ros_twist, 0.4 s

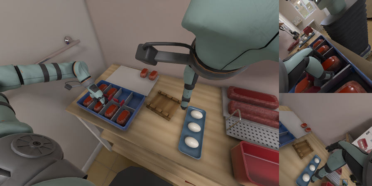R 342 23 302, 0 0 -100, 100 0 0, 81, tips 13 -10 103, 18 89 104, 3 90 105. L 345 402 31, -14 0 -99, 5 100 -1, 21, tips 13 -16 104, 13 -62 105, 5 -37 54. Base. Head 26 41. Camera 137 39 491, 59 33 -74, 43 -90 -6

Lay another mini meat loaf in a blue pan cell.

right_twist: {linear: {x: 0.000, y: 0.000, z: 0.000}, angular: {x: 0.00, y: 0.00, z: 0.00}}
right_gripper: {position: 0.081}
right_thumb: {thumb_x: 0.000, thumb_y: 0.000, thumb_z: 0.000}
right_index: {index_x: 0.000, index_y: 0.000, index_z: 0.000}
right_middle: {middle_x: 0.000, middle_y: 0.000, middle_z: 0.000}
left_twist: {linear: {x: 0.001, y: -0.001, z: 0.056}, angular: {x: 0.00, y: 0.00, z: 0.00}}
left_gripper: {position: 0.025}
left_thumb: {thumb_x: 0.000, thumb_y: 0.010, thumb_z: 0.000}
left_index: {index_x: 0.000, index_y: -0.013, index_z: 0.000}
left_middle: {middle_x: 0.000, middle_y: 0.004, middle_z: -0.001}
cmd_vel: {linear: {x: 0.000, y: 0.000}, angular: {z: 0.000}}
head: {pan: 0.00, tilt: 0.00}
